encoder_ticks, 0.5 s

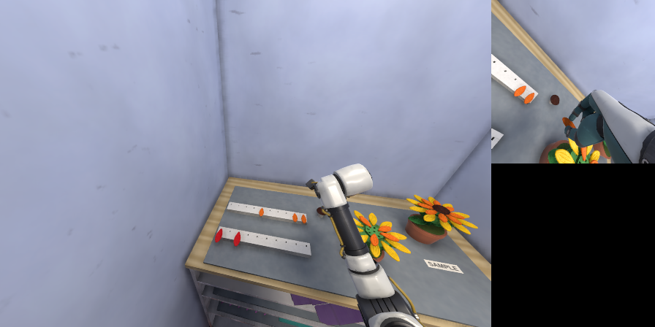R joints 25 30 114 6 -107 17, 465 -429 220, -9 -21 -97, 92 -39 0, 3, tips 15 34 124, 16 60 125, 6 44 67, -10 42 59, -22 40 53. Torso joints 393. Base. Head -10 31. Camera 87 -20 678, 84 -15 -53, -17 -99 0
2330,2391,3346,2115,835,2246,3,15,34,124,16,60,125,6,44,67,-10,42,59,-22,40,53,393,0,0,2048,1936,2400

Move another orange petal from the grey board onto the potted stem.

2192,2641,3383,2273,827,2593,0,16,38,123,16,55,124,6,44,67,-10,42,60,-21,40,54,393,0,0,2048,1937,2400
